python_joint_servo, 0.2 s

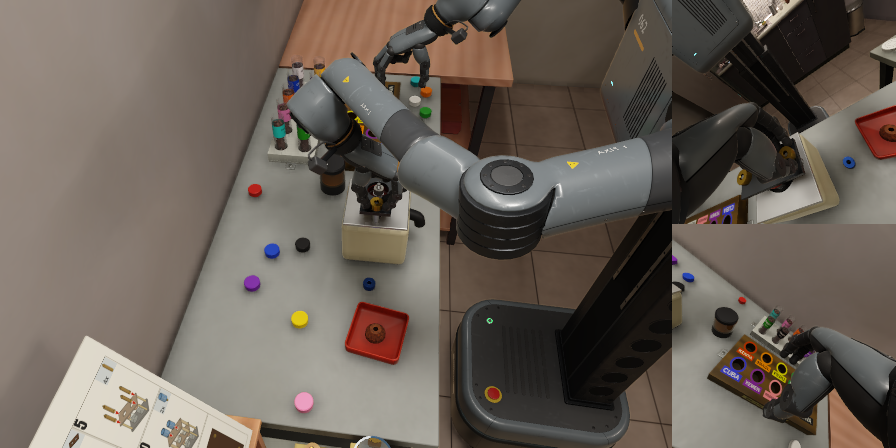R joints 43 99 -66 140 37 -51 79, 490 -261 996, 1 0 -100, 100 -1 1, 73, tips 17 2 123, 28 91 125, 6 91 125, -13 40 67. L joints 76 42 -73 84 119 -101 -113, 508 97 976, 0 1 -100, 99 15 1, 19, tips 17 -28 124, 25 -64 124, 6 -64 124, -13 -42 56. Torso joints 703. Base. Camera 472 717 1642, 12 -64 -76, -99 -16 -2
right.servo_j([0.749, 1.736, -1.148, 2.452, 0.652, -0.883, 1.374])
right.gripper.move(0.073)
right.move_thumb(0.017, 0.002, 0.123)
right.move_index(0.028, 0.091, 0.125)
right.move_middle(0.006, 0.091, 0.125)
right.move_ring(-0.013, 0.040, 0.067)
left.servo_j([1.328, 0.741, -1.272, 1.468, 2.074, -1.765, -1.974])
left.gripper.move(0.019)
left.move_thumb(0.017, -0.028, 0.124)
left.move_index(0.025, -0.064, 0.124)
left.move_middle(0.006, -0.064, 0.124)
left.move_ring(-0.013, -0.042, 0.056)
torso.move(0.703)
base.move(0.000, 0.000, 0.000)

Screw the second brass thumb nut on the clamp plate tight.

right.servo_j([0.749, 1.737, -1.148, 2.453, 0.652, -0.883, 1.375])
right.move_thumb(0.017, 0.002, 0.124)
right.move_middle(0.006, 0.092, 0.125)
left.servo_j([1.322, 0.752, -1.262, 1.475, 2.085, -1.746, -1.931])
left.gripper.move(0.022)
left.move_thumb(0.016, -0.027, 0.123)
left.move_index(0.025, -0.065, 0.124)
left.move_middle(0.006, -0.067, 0.124)
left.move_ring(-0.014, -0.041, 0.056)
base.move(0.000, 0.000, 0.001)
